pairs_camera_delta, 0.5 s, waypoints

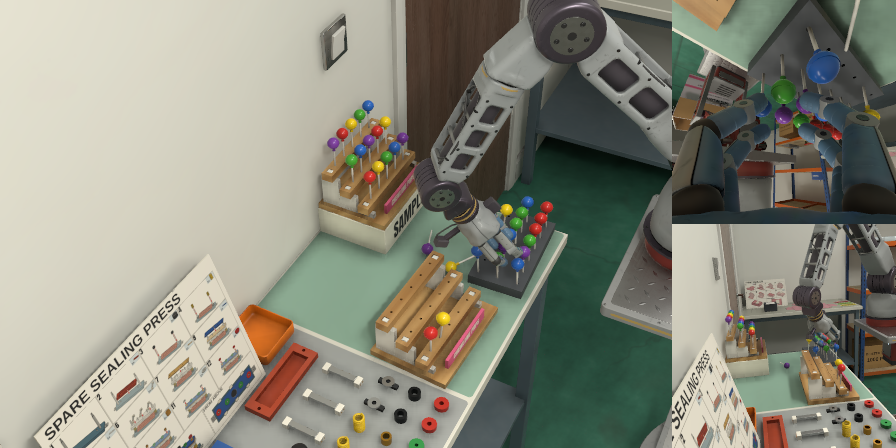R 337 47 1752, 61 47 64, -25 -65 72, 31, tips 19 -23 146, 18 24 146, -18 23 147, -18 -23 147. Base. Camera 1350, -7 -73 -68

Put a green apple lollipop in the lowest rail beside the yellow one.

position x=+1 y=+8 z=+8 rotation rx=+0.1 ry=-0.3 rz=-0.3 grip=-3 thumb thumb_x=+0 thumb_y=+2 thumb_z=+0 index index_x=+0 index_y=-3 index_z=+0 middle middle_x=+0 middle_y=-4 middle_z=+0 ring ring_x=+0 ring_y=+4 ring_z=+0 | base forward=+0 left=+0 turn_left=+0.0
